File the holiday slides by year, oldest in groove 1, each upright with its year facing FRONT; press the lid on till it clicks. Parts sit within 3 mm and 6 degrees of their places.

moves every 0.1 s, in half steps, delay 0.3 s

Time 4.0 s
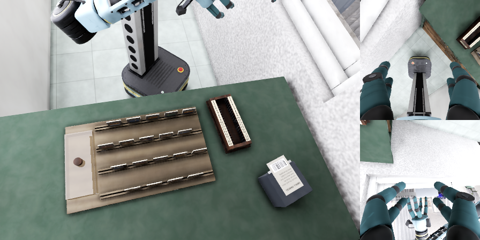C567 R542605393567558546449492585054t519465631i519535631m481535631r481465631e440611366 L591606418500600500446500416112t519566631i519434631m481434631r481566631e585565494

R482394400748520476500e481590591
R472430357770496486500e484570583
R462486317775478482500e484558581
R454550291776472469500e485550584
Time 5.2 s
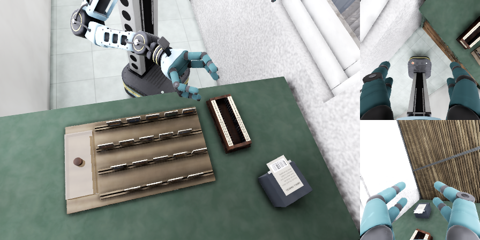C567 R524612318567485427434532432054t519465631i519535631m481535631r481465631e431649402 L591606418500600500446500416112t519566631i519434631m481434631r481566631e585565494

R427566489557524554500e498458446
R432554508554518551500e500458451
R438542521549514547500e501458456
R443530529544510543500e502460458
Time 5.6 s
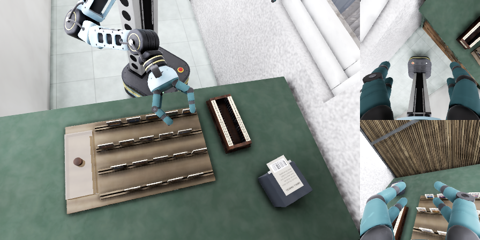C567 R511630307546534418412530463054t519465631i519535631m481535631r481465631e429643395 L591606418500600500446500416112t519566631i519434631m481434631r481566631e585565494

R450520533540506537500
R458514534536502532500
R463508532529500527500
R472504526524500521500
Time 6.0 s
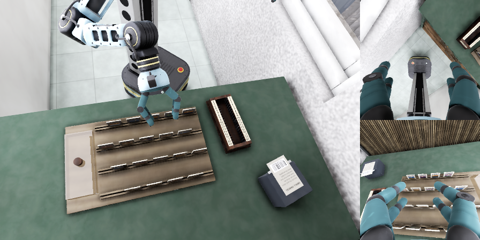C567 R500638310526566430404513476054t519465631i519535631m481535631r481465631e428637388 L591606418500600500446500416112t519566631i519434631m481434631r481566631e585565494

R480502521516500516500
R489500513509500510500
hold
hold
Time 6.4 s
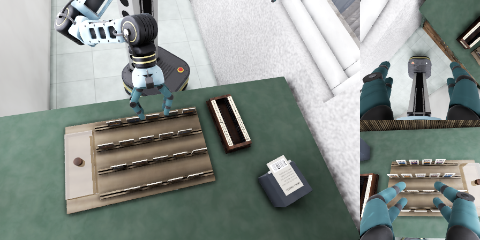C567 R494639315515580442403502478054t519465631i519535631m481535631r481465631e428633384 L591606418500600500446500416112t519566631i519434631m481434631r481566631e585565494

hold
hold
hold
R500502506
hold
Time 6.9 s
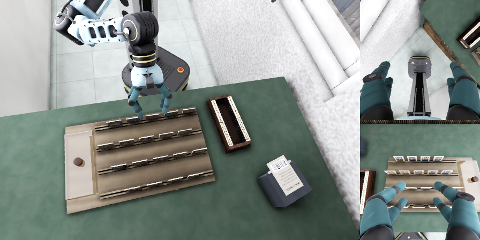C567 R493639316513582444403500478054t519465631i519535631m481535631r481465631e429631383 L591606418500600500446500416112t519566631i519434631m481434631r481566631e585565494

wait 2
R516512502
R537528498
R561544496
R576556495
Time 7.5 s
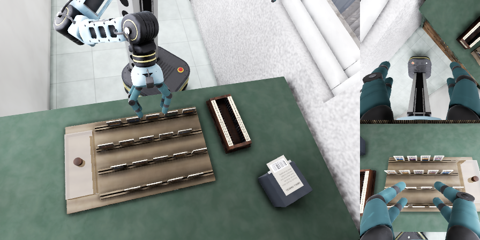C567 R493640317513582444403500478054t519465631i519535631m481535631r481465631e429631383 L591606418500600500446500416112t519566631i519434631m481434631r481566631e585565494

R588562497
R590564498501500498500
R582560497
R572554495e547480463
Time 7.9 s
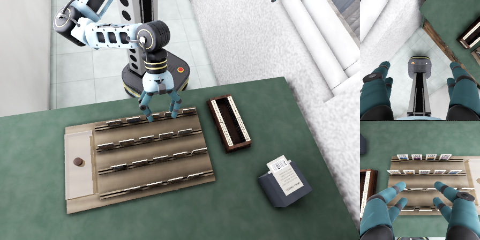C567 R502646316512582444402499478054t519465631i519535631m481535631r481465631e431628379 L591606418500600500446500416112t519566631i519434631m481434631r481566631e585565494

R554542496
R540528499
R523516502
hold
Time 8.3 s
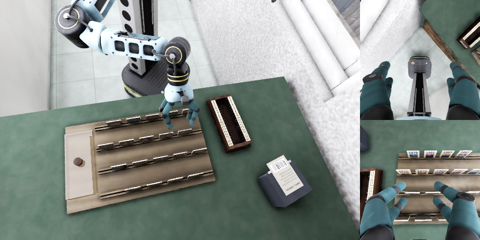C567 R516657315511582444402499479054t519465631i519535631m481535631r481465631e438621370 L591606418500600500446500416112t519566631i519434631m481434631r481566631e585565494

hold
hold
R502512494
R503524486
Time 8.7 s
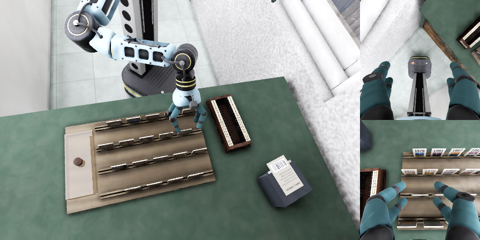C567 R522661314512582444402500478054t519465631i519535631m481535631r481465631e443623369 L591606418500600500446500416112t519566631i519434631m481434631r481566631e585565494

R503536484
R502540488
R500540494
R500538500498500499500
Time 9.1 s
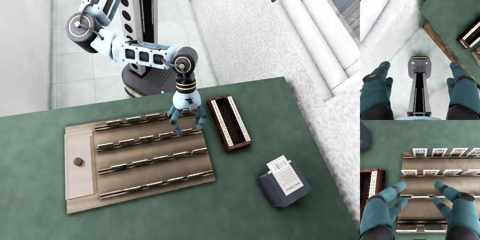C567 R522663312513582445402500478054t519465631i519535631m481535631r481465631e443624369 L591606418500600500446500416112t519566631i519434631m481434631r481566631e585565494

R499532502
R499526504t500504500i500496500m500496500r500504500e504506501
R499518504i500495500m500495500r500505500e503500499
Ri500496500m500496500r500504500
